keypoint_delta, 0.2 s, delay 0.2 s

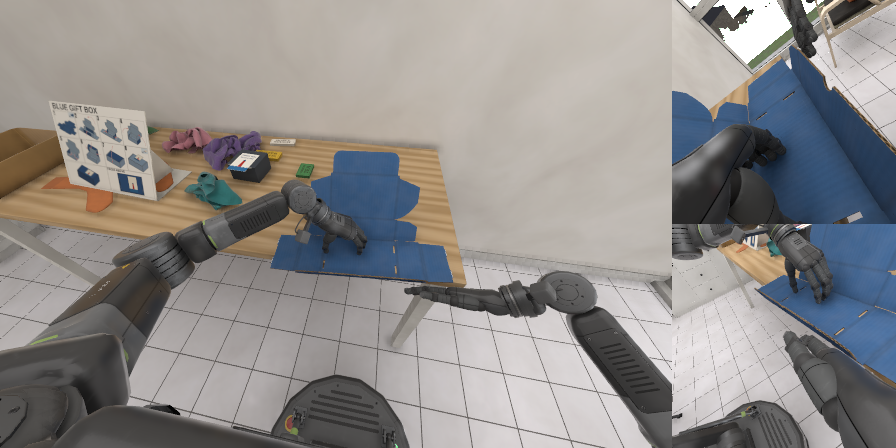R 213 505 150, -54 65 -53, -57 18 80, 29, tips 55 104 74, 26 143 97, 4 153 102, -17 145 98, -40 123 84. L 14 542 385, 1 100 1, -100 1 3, 81, tips 15 1 124, 21 -94 125, 4 -96 125, -12 -95 122, -27 -94 107. Base. Head 10 45. Camera 1358, -1 74 67, 100 1 0

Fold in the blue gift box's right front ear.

R528515521464442485475461486t500500500i500500500m500500500r499500500l500499501 L498516499487498498505502496t497505498i500500500m500493502r500500500l500497499 B500500500 E499500
